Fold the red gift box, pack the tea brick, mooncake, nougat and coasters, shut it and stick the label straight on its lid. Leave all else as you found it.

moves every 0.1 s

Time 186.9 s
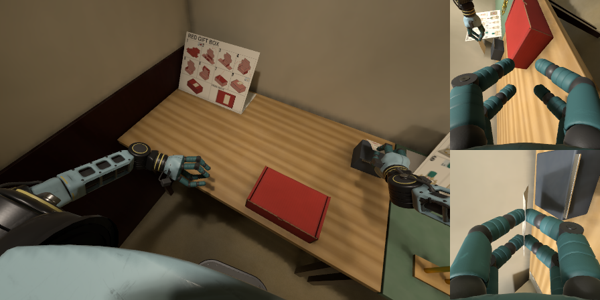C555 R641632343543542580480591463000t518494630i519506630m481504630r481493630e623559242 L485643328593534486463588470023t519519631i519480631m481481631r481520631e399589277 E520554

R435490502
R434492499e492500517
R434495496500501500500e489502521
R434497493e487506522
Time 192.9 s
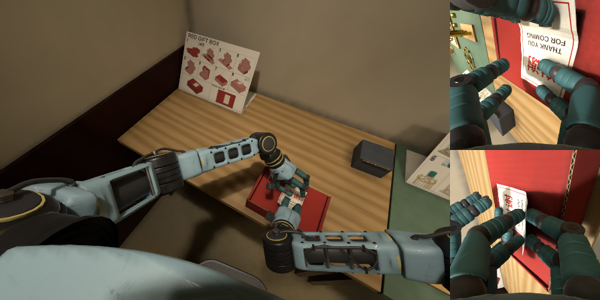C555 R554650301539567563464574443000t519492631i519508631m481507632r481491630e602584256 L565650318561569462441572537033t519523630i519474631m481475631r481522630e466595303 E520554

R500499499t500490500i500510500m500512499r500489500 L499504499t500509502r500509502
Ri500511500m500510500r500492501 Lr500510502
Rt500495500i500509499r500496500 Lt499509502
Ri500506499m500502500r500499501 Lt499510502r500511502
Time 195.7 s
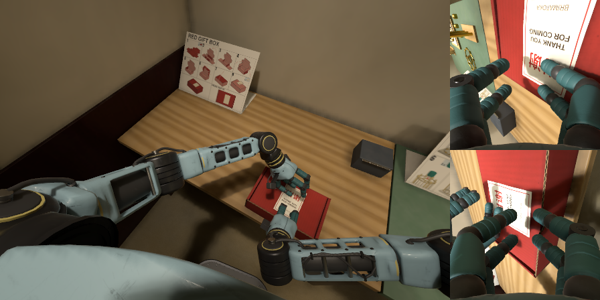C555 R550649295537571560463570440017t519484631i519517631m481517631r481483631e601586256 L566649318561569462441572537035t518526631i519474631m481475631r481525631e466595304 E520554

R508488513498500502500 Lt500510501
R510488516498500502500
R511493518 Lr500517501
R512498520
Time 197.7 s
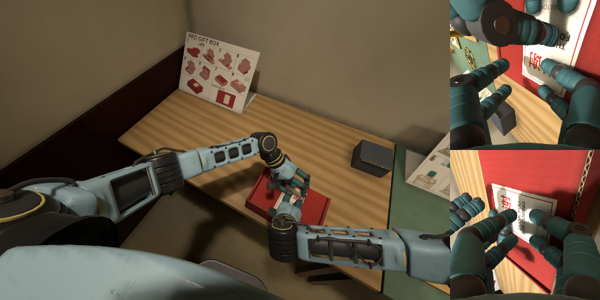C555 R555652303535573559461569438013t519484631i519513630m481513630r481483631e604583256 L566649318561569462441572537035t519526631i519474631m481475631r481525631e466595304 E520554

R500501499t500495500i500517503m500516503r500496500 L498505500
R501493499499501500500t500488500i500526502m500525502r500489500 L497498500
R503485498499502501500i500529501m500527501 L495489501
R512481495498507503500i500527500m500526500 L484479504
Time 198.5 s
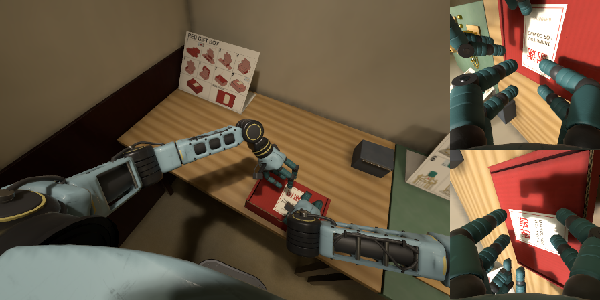C555 R564645299538578550445562445056t519472631i519544630m481542631r481472631e612578249 L554639320561570463441572537024t519524630i519484629m481484629r481525631e452594306 E520554

R537492487497520511500i500485501m500487501 L448470512t500502501m500491502r500501500
R537492488497520511500 L448470513
R537492488497520510500 L450471512i500492502e458486504
R537492488498520510500 L463478508
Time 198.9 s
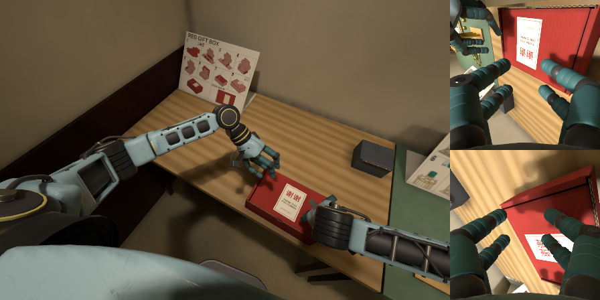C555 R578642295537585537424551460042t519472631i519530631m481529631r481472631e620573239 L536628325561570463441572537034t519526631i519475631m481476631r481526631e437591307 E520554

R535492488498520510500 L478487504
R526494491498515507500
R514497494499508504500
hold
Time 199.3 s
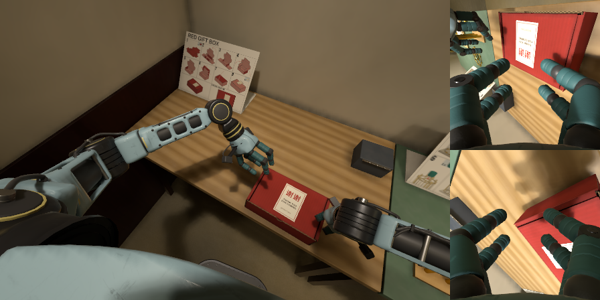C555 R586640292535589530415544472042t519472631i519529631m481529631r481472631e624568231 L532626326561570462441572537035t519526631i519475631m481475631r481526631e432589308 E520554

R501500499
L499500499
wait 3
R499499499 L499500499
L498500500
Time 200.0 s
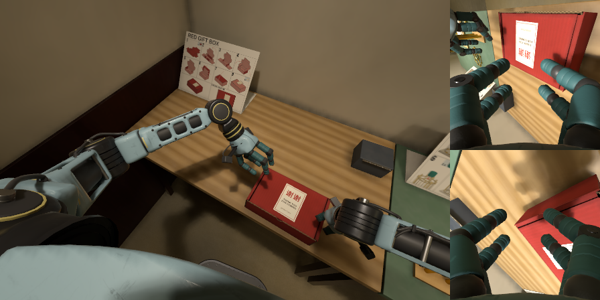C555 R587640292535589530414544472042t519472631i519529631m481529631r481472631e624568230 L532626326561570462441572537035t519526631i519475631m481475631r481526631e432589308 E520554

hold
hold
L499500499
hold
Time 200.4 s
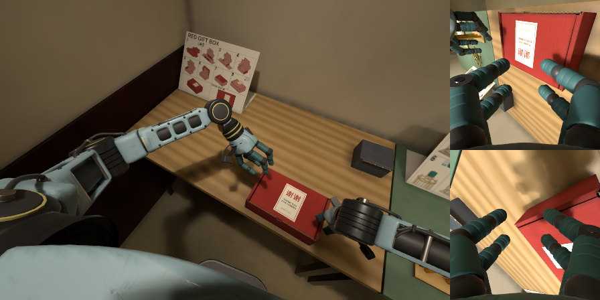C555 R587640292535589530415544472042t519472631i519529631m481529631r481472631e624568230 L532626326561570462441572537035t519526631i519475631m481475631r481526631e432589308 E520554

hold
hold
hold
hold
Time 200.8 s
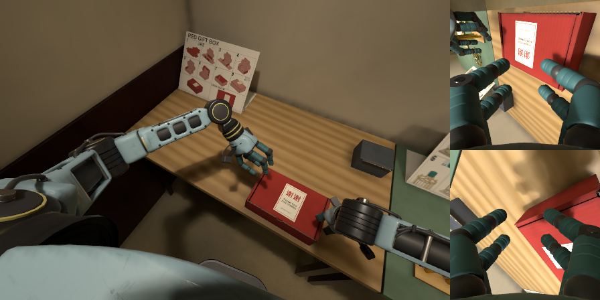C555 R587640292535589530415544472042t519472631i519529631m481529631r481472631e624568230 L532626326561570462441572537035t519526631i519475631m481475631r481526631e432589308 E520554

hold
hold
hold
hold
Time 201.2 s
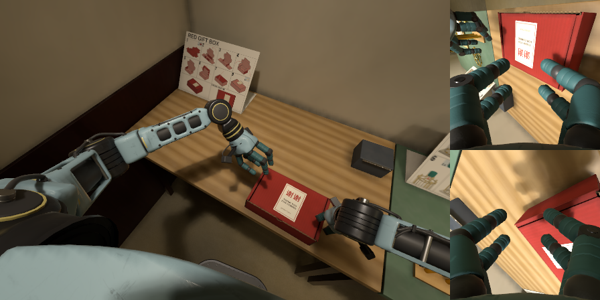C555 R587640292535589530415544472042t519472631i519529631m481529631r481472631e624568230 L532626326561570462441572537035t519526631i519475631m481475631r481526631e432589308 E520554

done
